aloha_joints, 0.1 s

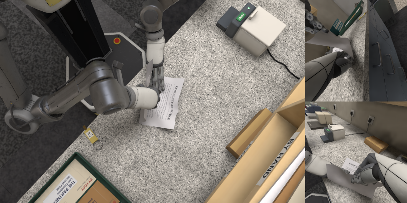R joints 17 27 -31 135 44 -94 39, 449 -77 134, -33 24 -91, 84 51 -18, 0, tips 18 46 135, 19 58 137, 7 48 68, -11 47 60. L joints 58 41 -121 125 -15 -64 80, 391 62 -14, 23 14 -96, -57 82 -1, 38, tips 31 -106 98, 29 -156 104, 5 -166 110, -19 -156 106. Torso joints 850. Camera 623 -233 953, -15 17 -97, 75 66 -1
[1.004, 0.716, -2.114, 2.176, -0.268, -1.125, 1.400, 0.37, 0.031, -0.106, 0.098, 0.029, -0.156, 0.104, 0.005, -0.166, 0.110, -0.019, -0.156, 0.106, 0.303, 0.477, -0.537, 2.350, 0.769, -1.635, 0.683, 0.00, 0.018, 0.046, 0.135, 0.019, 0.058, 0.137, 0.007, 0.048, 0.068, -0.011, 0.047, 0.060, 0.850]

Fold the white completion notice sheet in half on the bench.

[0.988, 0.695, -2.106, 2.186, -0.249, -1.188, 1.406, 0.37, 0.030, -0.104, 0.101, 0.030, -0.154, 0.105, 0.005, -0.165, 0.110, -0.019, -0.156, 0.106, 0.303, 0.477, -0.537, 2.349, 0.768, -1.635, 0.683, 0.00, 0.019, 0.061, 0.130, 0.020, 0.041, 0.130, 0.007, 0.048, 0.067, -0.011, 0.047, 0.060, 0.850]
